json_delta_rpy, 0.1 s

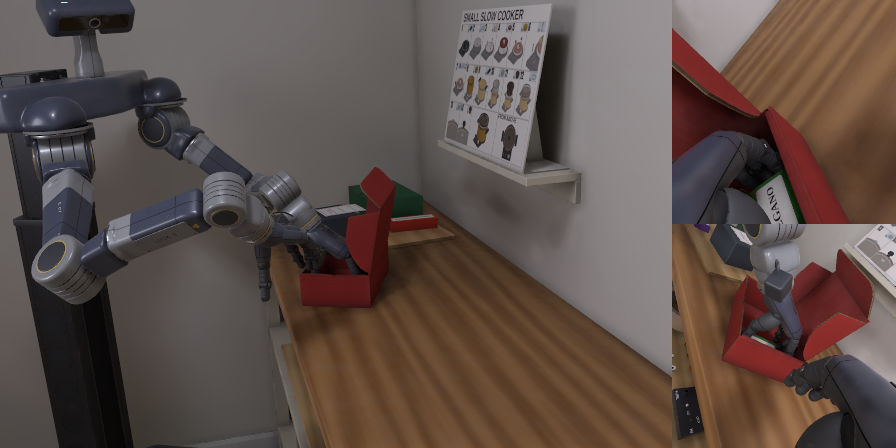R 537 -267 986, 6 17 -98, 34 93 18, 96, tips 15 -12 123, 21 105 124, 4 106 125, -13 107 122, -28 104 102. L 578 -62 887, 0 0 -100, -100 0 0, 70, tips 15 -2 125, 21 -87 125, 4 -88 125, -12 -88 122, -26 -81 111. Base. Camera 933 -1383 1421, -25 93 -28, 97 24 -6

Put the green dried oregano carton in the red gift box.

{"left": {"position": {"x": 0.2, "y": -0.3, "z": -0.6}, "grip": 0.57}}
